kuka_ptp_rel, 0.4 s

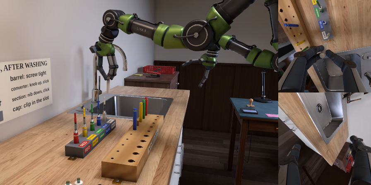R joints 20 -22 137 0 -109 2, 393 -339 201, 67 -27 -70, 64 -27 72, 126, tips 0 -75 146, 12 74 147, -12 74 147. L joints -10 39 68 5 -75 170, 717 99 226, -12 4 -99, 93 -34 -13, 3, tips 0 10 145, 12 -10 146, -12 -10 147. Torso joints 830. Base. Camera 306 1034 365, 27 -94 -20, -96 -28 2

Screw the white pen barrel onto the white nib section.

L: PTP_REL {A1 2.02, A2 0.71, A3 -2.44, A4 1.50, A5 1.64, A6 -1.54}
L: GRIP(0.5)
